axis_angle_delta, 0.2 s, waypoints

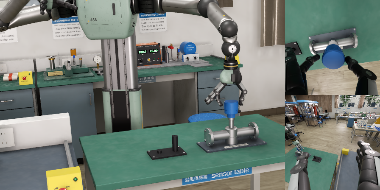R 508 -77 1427, 68 67 -29, 71 -70 7, 126, tips 0 -75 145, 23 74 147, 0 74 147, -23 74 147. L 467 656 991, 0 -1 -100, -21 98 -1, 67, tips 0 43 145, 23 -100 131, 0 -42 147, -23 -101 130. Base. Camera 2204 686 1437, -95 -23 -23, -22 97 -5

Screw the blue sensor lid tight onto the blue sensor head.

right position: 0.0 -0.1 0.0; rotation: 0.73 -0.68 -0.06 0.1
left position: 0.0 0.0 0.0; rotation: -0.13 0.01 0.99 0.3; gripper: 6.9; thumb: 0.0 0.1 0.0; index: 0.0 -0.3 -0.3; middle: 0.0 0.0 0.0; ring: 0.0 -0.2 -0.2
base: 0.0 0.0 0.0
